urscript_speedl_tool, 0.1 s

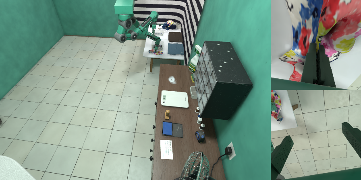R 218 979 1982, 0 100 0, -5 0 -100, 104. L 308 1468 2292, -9 100 2, -19 0 -98, 3. Base. Camera 1820, -1 72 70, 100 2 0

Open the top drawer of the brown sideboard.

speedl(in_tool([0.000, 0.000, 0.000, 0.00, 0.00, 0.00]), a=5) # right
rq_move(0) # right
speedl(in_tool([-0.002, 0.000, -0.019, 0.00, 0.00, 0.00]), a=5) # left
rq_move(242) # left
set_base([0.000, 0.000, 0.00])
